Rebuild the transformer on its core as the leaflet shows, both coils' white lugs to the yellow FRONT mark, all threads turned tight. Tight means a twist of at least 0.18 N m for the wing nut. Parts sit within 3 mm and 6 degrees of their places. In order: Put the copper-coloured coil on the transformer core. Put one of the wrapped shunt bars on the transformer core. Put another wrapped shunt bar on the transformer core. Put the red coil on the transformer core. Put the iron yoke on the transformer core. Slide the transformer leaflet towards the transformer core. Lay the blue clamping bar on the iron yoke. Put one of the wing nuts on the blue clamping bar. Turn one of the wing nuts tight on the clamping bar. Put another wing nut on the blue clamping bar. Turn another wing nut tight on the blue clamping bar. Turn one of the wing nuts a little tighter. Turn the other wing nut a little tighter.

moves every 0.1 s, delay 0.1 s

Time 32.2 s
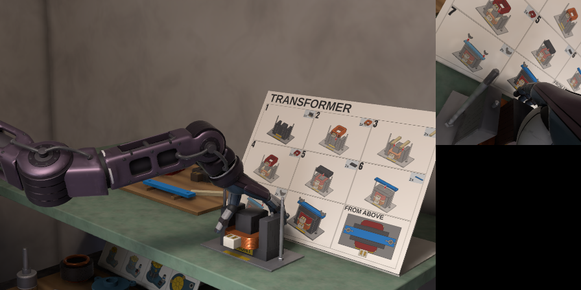C513 R517602533501600502590498544081t512477596i518602596m503602598r490602595l476599577e433570503

R498452502
R494446506500498498500e504475496
R490446513499495495500e501473491
R482459524498492491500e495482485
R474475534497489488500
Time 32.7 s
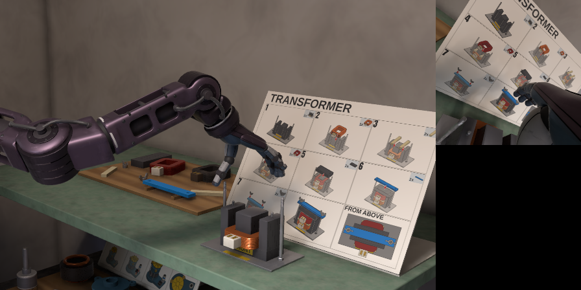C513 R515579536506600501588495548081t512477596i518602596m503602598r490602595l476599577e435560501

R470489540496487486500
R469497542496486485500
R468503544497486485500
R466507546498486485500
R465510547499486485500
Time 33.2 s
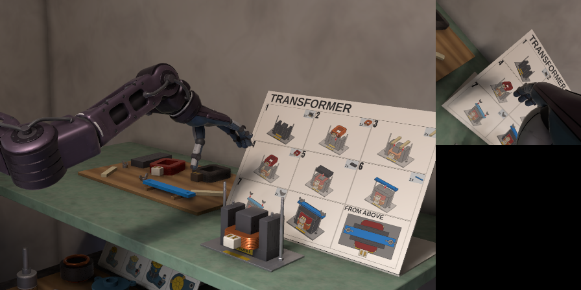C513 R501575556530595499572479566081t512477596i518602596m503602598r490602595l476599577e430561494

R465512548499486486500
R465515548499487487500
R466518547499488490500
R467521547499489492500
R468522546499490494500
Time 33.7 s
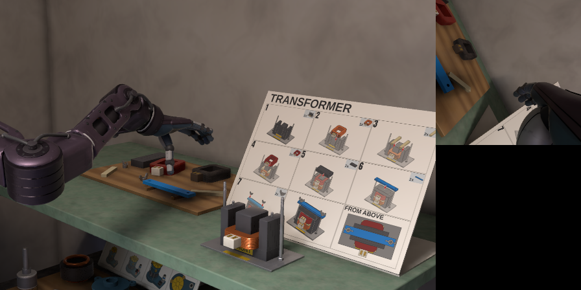C513 R485582578549587505550467580081t512477596i518602596m503602598r490602595l476599577e430567496

R468521547499491496500
R467519547499491497500e507522529
R467514547500491497500
R466511548500491497500
R465507549500492498500
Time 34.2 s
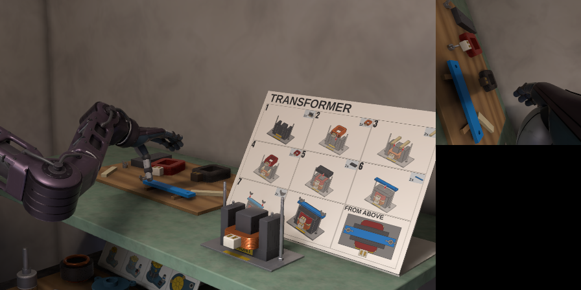C513 R470591601554583512535465587081t512477596i518602596m503602598r490602595l476599577e433579509

R466504550499493499500
R466502550497494501500
R466501550495494503500
R465499551493494505500e509492557
R465499551491495506500e512477557
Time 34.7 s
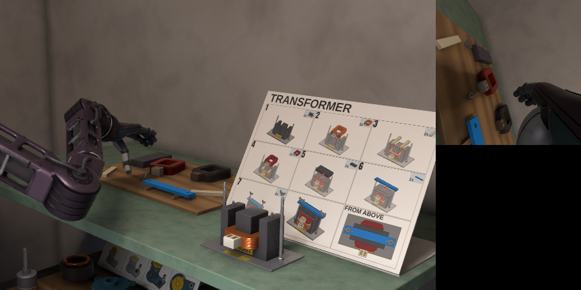C513 R453593625551585514525469592081t512477596i518602596m503602598r490602595l476599577e435587533

R466498551489496506500e513463559
R466499551489496506500e509454560
R467498550488497505500e502451560
R467499549488497504500e493453560
R470501543490498504500e488459552
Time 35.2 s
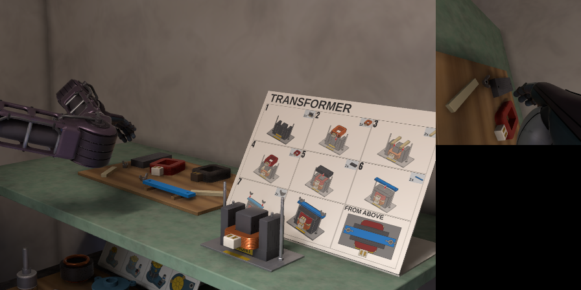C513 R437593649543590500521489597081t512477596i518602596m503602598r490602594l476599577e439570562

R476504534492498503500e487467539
R486509519e491477524
R494512508e496489510
R498509502500500501500e499494503
Re500499500
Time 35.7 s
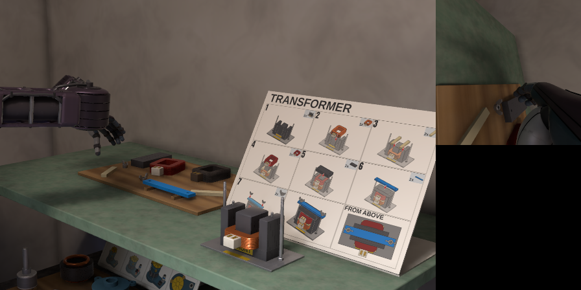C513 R429597661540591492520500598081t512477596i518602596m503602598r490602594l476599577e434556579

R498500500500500500500
hold
hold
Ri500499501m500499500
Rt500503502i498496503m500486503r500492503l500499501
Rt502506504i497492505m500454495r500465504l501482511
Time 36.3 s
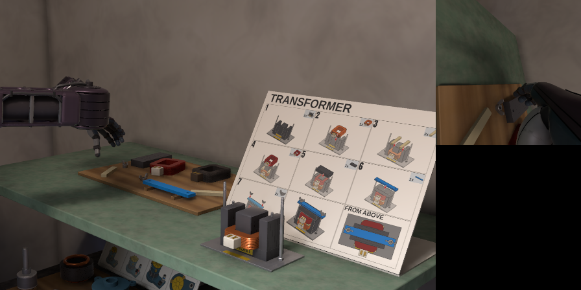C513 R429598661540591492520500598081t512478596i517601597m503601598r490602595l476599577e434555579

Rt500509506i496490506m501443477r501438483l504451508
Rt499509505i497491505m502455464r502444461l506438483
Rt500506503m502480471l505456463
Rt500503501l503484466
Rm500499495l500500486
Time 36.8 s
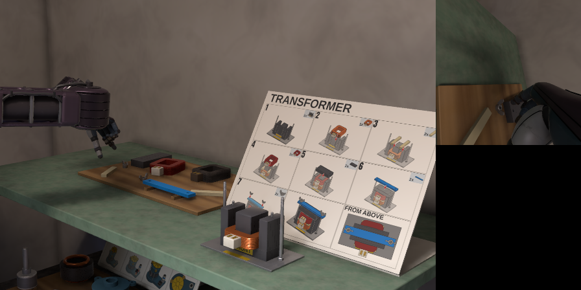C513 R429598661540591492520500598063t513488603i513589604m505537565r492534562l482532559e434555579

Rr500500495l500501495
R500504500e500499500
R501511499e500497501
R501518499e500500500
R501523499e500506499
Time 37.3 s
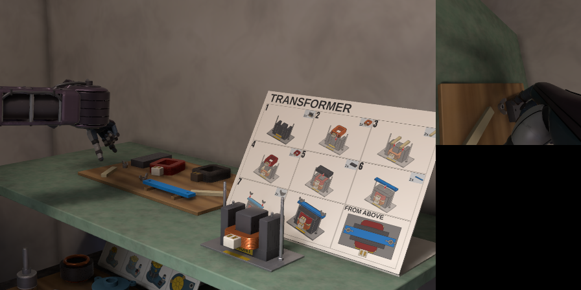C513 R429600661540591492520500598062t513489603i513589604m505537563r492533556l482533550e434555579

R500523500
R499519500
R499513500
R499509500
R499505500
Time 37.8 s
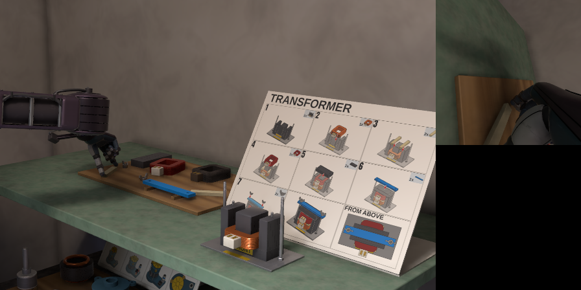C513 R430610660540591492520500598062t513489603i513589604m505537563r492533556l482533550e434559579

R499502500
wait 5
R499500499
hold
hold
hold
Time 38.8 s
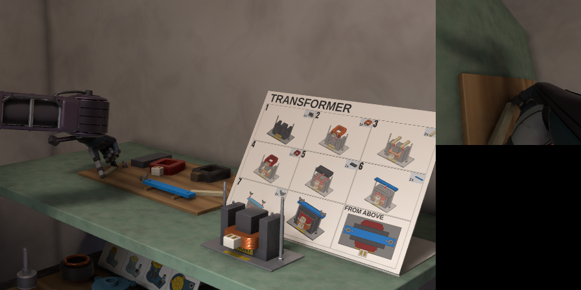C513 R430611660540591492520500598062t513489603i513589604m505537563r492533556l482533550e434560579

Rt500507501i500496501
hold
Ri500492501
Rt500500501i500496501
Rt501506503i500491502m500500499r500500499
Rt501509503i500490503m500500497r500500498l500500498
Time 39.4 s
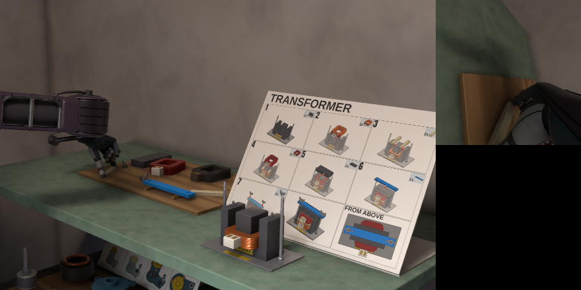C513 R430611660540591492520500598056t512492603i513585604m505537563r492533556l482533550e434560579

Rt500510502i500488502r500500497
R500498500t500511502i500487502m500500497l501500498
R500496500t500512503i501486502m500500497r500500498l501501498
R499492500t500515503i501487502r500500498
R499488500t500516503i501486502m500500497r500500498l500500498
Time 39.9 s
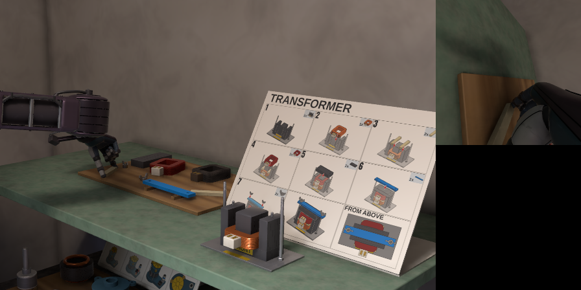C513 R430610660540591492520500598055t512493604i512582606m505537558r492533553l482533547e434560579

R499481500
R500475499500501500500t500516503i500484502m500500498r500500498l500500498e502483500
R502468490500502500500m500500498r500500498
R506465478
R512474462500503500500m500501498r500501498l500501498
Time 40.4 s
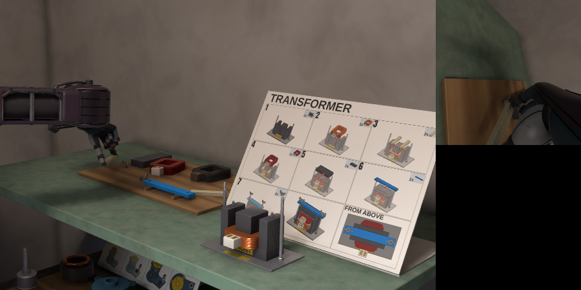C513 R430600659539591492521500598054t513494605i513583606m505537555r492533550l482534545e435553578

R516486450499505500500
R519495444499506500500
R520499444499506500500
R521500443500506500500r500501499
R522500444500506500500
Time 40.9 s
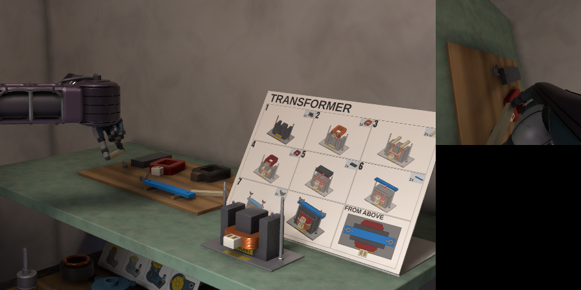C513 R439593636539591489528500596054t513494605i513583606m505538553r492534548l482535543e444550557

R523500444499506500500
R525499445499506500500
R526498446499506500500r499501500
R527496447499506500500
R528493448499506500500
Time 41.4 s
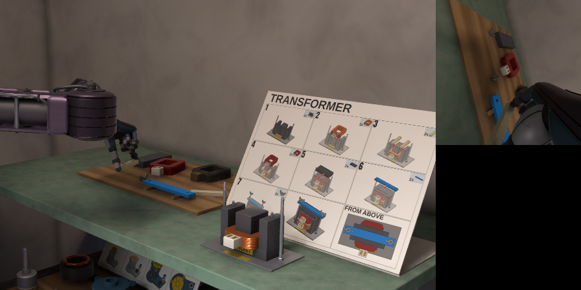C513 R451593609538591486537499593054t513494605i513583606m505538553r492535547l482535543e445551529

R529491449500506500500
R530488451500506500500
R531485452499506500500
R532481454499506500500
R532479455500506500500
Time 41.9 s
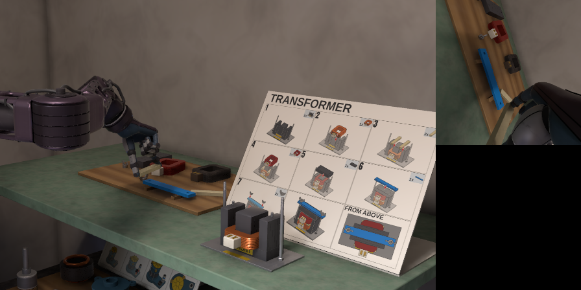C513 R466588584536592482546500589054t513494605i513583606m505538553r491536547l482535543e438549504

R533478456500506499500
R534479457500506499500
R536481458499506500500
R538484458500506500500
R539488459500506500500
